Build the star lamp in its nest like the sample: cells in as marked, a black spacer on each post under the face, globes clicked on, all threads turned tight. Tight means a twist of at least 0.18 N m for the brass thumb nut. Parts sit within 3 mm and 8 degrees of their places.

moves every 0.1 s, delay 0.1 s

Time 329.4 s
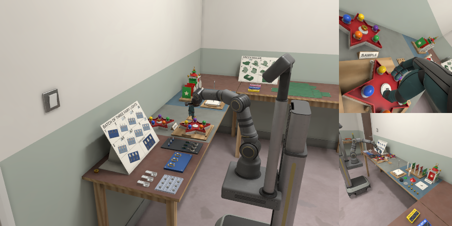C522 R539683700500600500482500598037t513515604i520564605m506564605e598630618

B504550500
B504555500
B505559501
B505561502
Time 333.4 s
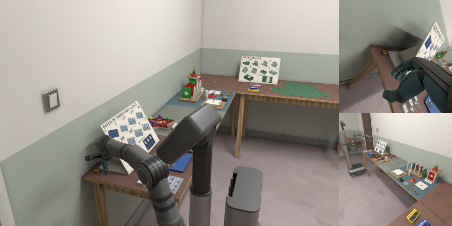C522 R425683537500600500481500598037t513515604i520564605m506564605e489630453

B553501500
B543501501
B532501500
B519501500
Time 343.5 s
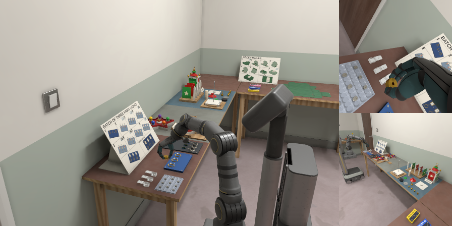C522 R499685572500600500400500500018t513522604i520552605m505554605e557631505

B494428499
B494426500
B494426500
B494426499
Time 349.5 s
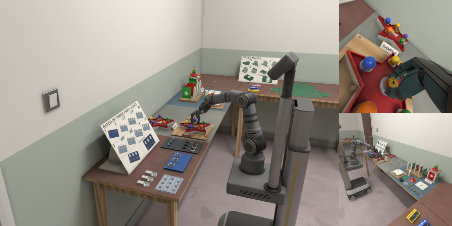C522 R547700710500600499431501572021t513522604i521555606m506557607e611631634

R500500500500547499500m500495498
R500500500500552499500i499495499m500494498
R500500500501558499500i498495499
R500499500501563499500m499494498
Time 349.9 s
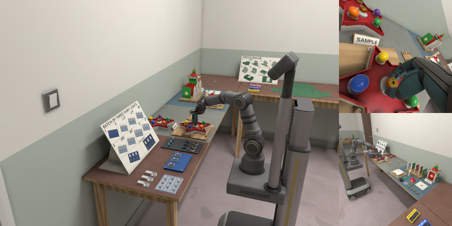C522 R546701710499600498487501599021t513522604i521554606m506556606e605631630

R500499500501566499500i498495499m499493498
R500499500500567498500t499501500
R499499499500567498500t499502500i499495499m500494498
R499500499500565499500t499501500i499497499m500497498
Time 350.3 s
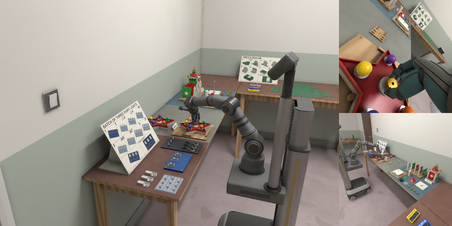C522 R547700711499600499566501575020t513521605i520553606m505554606e589640633

R499501498500545499500t500497499i499505498m500503498
R499501498500519499500t501496500i499506499m500504498
R499499498500487500500i499507498m500504498
R500499500500463500500t500499500i500505499
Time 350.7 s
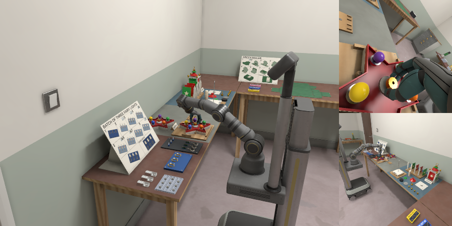C522 R546701710500600500594500535027t512518604i519557605m505557604e577655643

R501499500500447500500t500501500i501502501m500502501
R501499499500441500500m500502502
R500499499500439500500
R500500499500439500500
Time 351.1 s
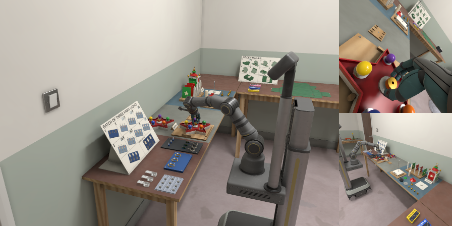C522 R547700710500600500551500586030t513518604i520560605m505560605e587641633

R500501500500440500500
R501500500500441501500
R501499501500446501500
R501499501500453501500
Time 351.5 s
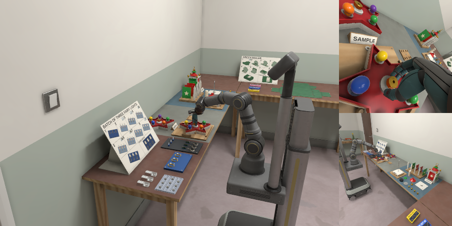C522 R547701710500600499476501597029t513518604i520560605m505561606e604632629

R500499502500458501500
R500500502500459501500
R500499502500455500500
R500500501500450500500
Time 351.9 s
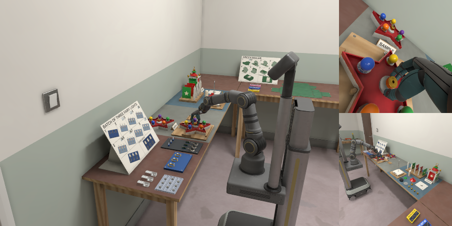C522 R547701710500600500428501569029t513518604i520560605m505561605e610631632

R499500501500444501500
R499500501499441501500
R499500502499439501500
R500500501499439501500t500502500i500498500m500498500
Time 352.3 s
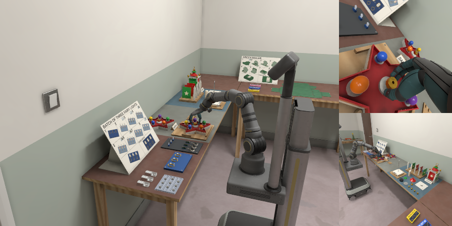C522 R547700710501600500400501504029t513518604i520560605m505561606e610635644

R500500501500439501500t500505500i500495500m500494500
R500500501500440500500t500505500i500495500
R501501501500457500500t500502500i500498500m500498500
Rt500504499i500498499m500499499
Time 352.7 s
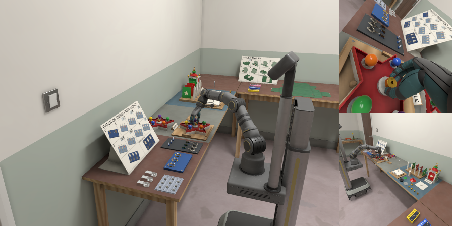C522 R547700711500600500427500432022t513522605i520557606m505556606e604650662

R501500499500495500500t501509498i499495499m500496498
Rt501512496i499494498m500494497
Rt501509498i499495499m500496499
R500500500500508499500t501510498i499494499m500495499
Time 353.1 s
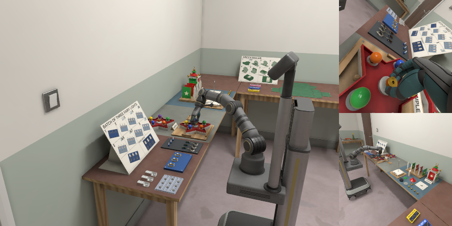C522 R547701711499600500434500425019t513524604i520555605m505555605e602655665

R499499500500528499500
R499499499500548499500
R500500499500558500500t501511497m499494498
R501500499500561500500t501512496
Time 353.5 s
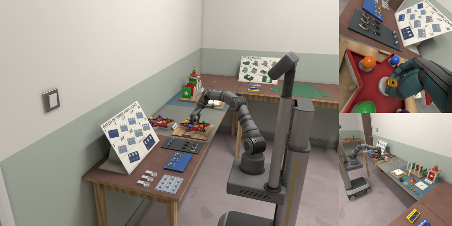C522 R547700711501600500409501458019t512523604i520554605m506555605e606647659

R501500500500561500500t502513496i500495498
R500500500501560500500
R500500500501558500500t502514496i499493498m500493497
R500500499501554500500
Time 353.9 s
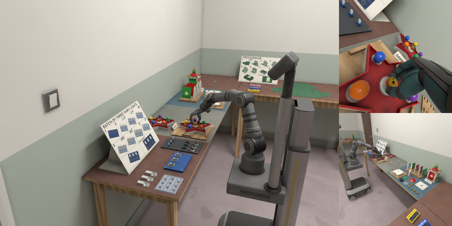C522 R547701710501600500406501535018t512524604i520555605m505555605e611634642

R500500499500548500500m500492497
R499500500500543500500
R499500500500541499500
R499500500500543499500
